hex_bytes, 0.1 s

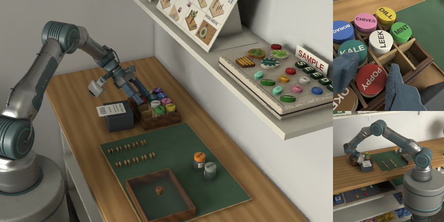R -104 1126 1765, 64 70 -32, -45 0 -89, 44. Base. Camera 1201, 0 56 83, 100 -1 0

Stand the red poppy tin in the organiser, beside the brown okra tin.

8288057D9800800800811800800800
